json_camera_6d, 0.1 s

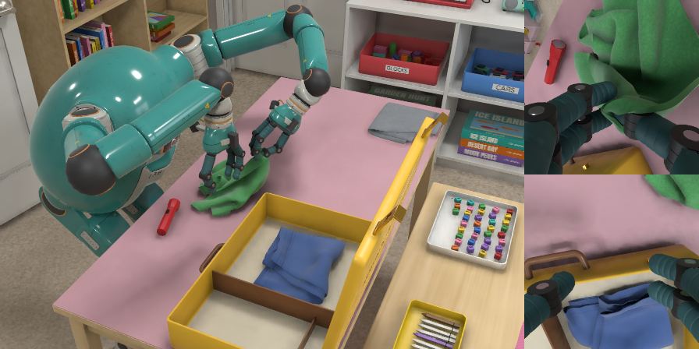R -89 12 1366, 2 82 57, 55 -48 68, 56, tips 0 -37 145, 12 36 146, -12 36 146. L -10 -54 1582, -62 76 21, 68 38 62, 0, tips 0 7 146, 12 -4 147, -12 -5 147. Base. Camera 978, -1 -82 -58
{"right": {"position": [-0.089, 0.012, 1.366], "rotation": [-0.833, -0.304, 0.462, 0.552, -0.484, 0.679], "gripper": 0.056, "thumb": [0.000, -0.037, 0.145], "index": [0.012, 0.036, 0.146], "middle": [-0.012, 0.036, 0.146]}, "left": {"position": [-0.010, -0.054, 1.582], "rotation": [-0.388, -0.532, 0.753, 0.683, 0.383, 0.622], "gripper": 0.000, "thumb": [0.000, 0.007, 0.146], "index": [0.012, -0.004, 0.147], "middle": [-0.012, -0.005, 0.147]}, "base": [0.000, 0.000, 0.000]}

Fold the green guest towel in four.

{"right": {"position": [-0.105, 0.010, 1.375], "rotation": [-0.902, -0.233, 0.363, 0.431, -0.522, 0.736], "gripper": 0.056, "thumb": [0.000, -0.037, 0.145], "index": [0.012, 0.036, 0.146], "middle": [-0.012, 0.036, 0.146]}, "left": {"position": [0.001, -0.062, 1.581], "rotation": [-0.392, -0.531, 0.751, 0.689, 0.372, 0.622], "gripper": 0.000, "thumb": [0.000, -0.028, 0.122], "index": [0.012, 0.022, 0.130], "middle": [-0.012, 0.024, 0.129]}, "base": [0.000, 0.000, 0.000]}
